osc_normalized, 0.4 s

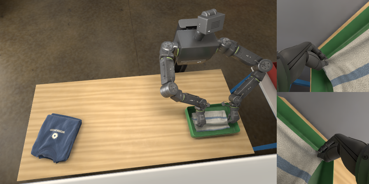R 562 31 81, 20 1 -98, 98 7 20, 2, tips 13 29 104, 18 43 106, 3 44 108, -11 38 102, -23 39 92. L 560 267 80, 20 -1 -98, -98 0 -20, 0, tips 14 -30 104, 18 -42 105, 3 -38 105, -11 -38 102, -23 -40 92. Base. Camera 833 -502 1320, -44 5 -90, 10 100 1

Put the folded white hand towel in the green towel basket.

[0.130, 0.002, -0.136, -0.004, 0.047, -0.055, 0.99, 0.000, 0.000, 0.000, 0.000, 0.000, 0.000, 0.000, 0.000, 0.000, 0.000, 0.000, 0.000, 0.000, 0.000, 0.000, 0.129, 0.002, -0.137, 0.005, 0.052, 0.000, 1.00, 0.000, 0.000, 0.000, 0.000, 0.000, 0.000, 0.000, 0.000, 0.000, 0.000, 0.000, 0.000, 0.000, 0.000, 0.000, 0.000, 0.000, 0.000]
